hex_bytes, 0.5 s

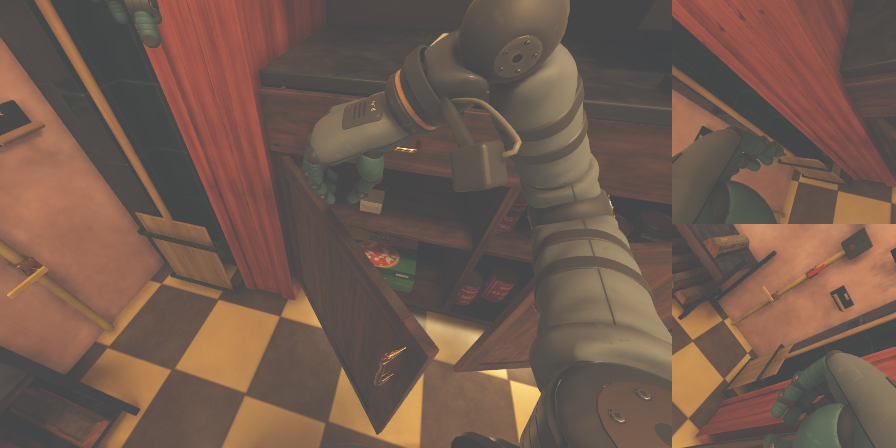R 6 224 277, -3 96 28, -99 -6 12, 14, tips 15 31 124, 21 60 125, 4 61 125, -12 61 121, -27 63 109. L -188 52 338, 0 100 0, 44 0 -90, 96, tips 15 12 123, 21 -106 124, 4 -106 125, -13 -107 122, -28 -104 102. Camera 619, 0 71 70, 100 0 0

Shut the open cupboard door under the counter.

C537F9B77B34B14839DF68008178008008058068007F27FF800800800800800800800800804800800800000800800800800800800800800800800800800800800800
